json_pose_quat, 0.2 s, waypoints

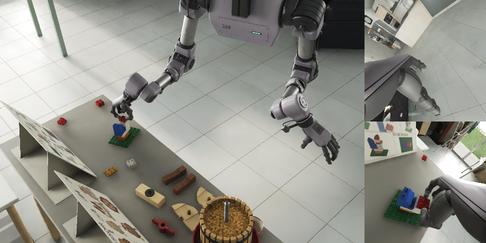R 355 -427 91, 5 11 -99, -6 -99 -12, 15, tips 15 26 108, 23 67 109, 5 45 64, -12 42 58, -28 39 52. L 203 379 111, -18 7 -98, -23 -97 -3, 96, tips 15 12 123, 26 -105 124, 5 -106 125, -16 -106 122, -40 -102 103. Base. Camera 1364 515 1212, -64 -41 -65, -50 87 -5
{"right": {"position": [0.355, -0.427, 0.091], "rotation": [0.058, -0.997, 0.032, -0.025], "gripper": 0.015, "thumb": [0.015, 0.026, 0.108], "index": [0.023, 0.067, 0.109], "middle": [0.005, 0.045, 0.064], "ring": [-0.012, 0.042, 0.058], "little": [-0.028, 0.039, 0.052]}, "left": {"position": [0.203, 0.379, 0.111], "rotation": [0.026, -0.988, 0.116, 0.095], "gripper": 0.096, "thumb": [0.015, 0.012, 0.123], "index": [0.026, -0.105, 0.124], "middle": [0.005, -0.106, 0.125], "ring": [-0.016, -0.106, 0.122], "little": [-0.040, -0.102, 0.103]}, "base": [0.000, 0.000, 0.000]}

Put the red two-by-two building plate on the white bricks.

{"right": {"position": [0.356, -0.428, 0.090], "rotation": [0.060, -0.997, 0.031, -0.031], "gripper": 0.000, "thumb": [0.016, 0.030, 0.107], "index": [0.023, 0.064, 0.108], "middle": [0.005, 0.044, 0.065], "ring": [-0.011, 0.041, 0.058], "little": [-0.027, 0.039, 0.053]}}
